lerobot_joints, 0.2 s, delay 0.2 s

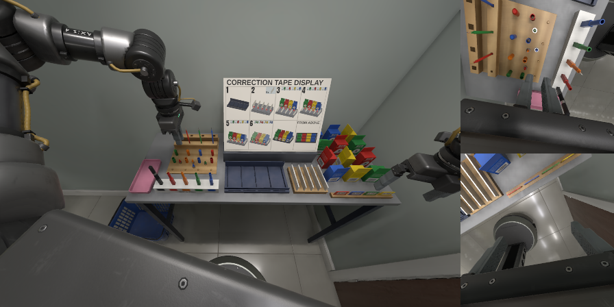R joints -39 135 32 120 -59 21 153, 445 -385 210, 0 0 -100, 0 -100 0, 110. L joints 123 43 -123 116 -72 18 84, 475 318 193, -1 -1 -100, -96 -26 1, 16. Torso joints 754. Camera 125 21 597, 63 18 -76, 27 -96 0
{"right_j1.pos": -38.8, "right_j2.pos": 134.9, "right_j3.pos": 32.2, "right_j4.pos": 119.8, "right_j5.pos": -59.2, "right_j6.pos": 21.1, "right_j7.pos": 152.8, "right_grip.pos": 100, "left_j1.pos": 122.9, "left_j2.pos": 42.8, "left_j3.pos": -122.6, "left_j4.pos": 115.8, "left_j5.pos": -71.5, "left_j6.pos": 17.7, "left_j7.pos": 84.3, "left_grip.pos": 15, "t1.pos": 754.4}

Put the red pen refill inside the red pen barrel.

{"right_j1.pos": -38.7, "right_j2.pos": 134.9, "right_j3.pos": 32.2, "right_j4.pos": 119.7, "right_j5.pos": -59.2, "right_j6.pos": 21.2, "right_j7.pos": 152.7, "right_grip.pos": 100, "left_j1.pos": 116.8, "left_j2.pos": 36.3, "left_j3.pos": -127.4, "left_j4.pos": 88.0, "left_j5.pos": -70.1, "left_j6.pos": 22.0, "left_j7.pos": 63.8, "left_grip.pos": 15, "t1.pos": 754.1}
